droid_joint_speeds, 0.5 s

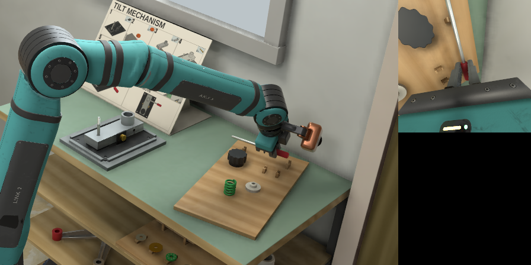R joints 32 11 101 29 44 36, 767 -353 60, 54 6 -84, 84 8 54, 15. Camera -688 -955 962, 75 44 -49, 55 -83 10

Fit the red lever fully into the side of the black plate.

[-0.25, -0.44, 0.49, -0.28, -0.23, 0.61, 1.00]
